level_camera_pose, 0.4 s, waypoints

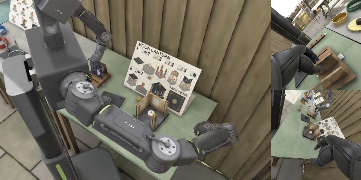R 284 965 549, 0 100 0, -44 0 90, 18, tips 12 17 105, 13 61 105, 5 36 62, -8 33 55, -18 33 50. L -239 1104 1135, 0 100 1, 58 -1 81, 15, tips 13 -25 104, 17 -53 105, 3 -53 105, -10 -53 103, -24 -55 92. Base. Camera 2020, 1 76 65, 100 -1 0
R571741387500600500456500590018t500500500i500500500m500500500r500500500l500500500 L440776534500600501558499581015t500500500i500500500m500500500r500500500l500500500 B500500500

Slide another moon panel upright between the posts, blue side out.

L440779534500600501558499581015i500500499
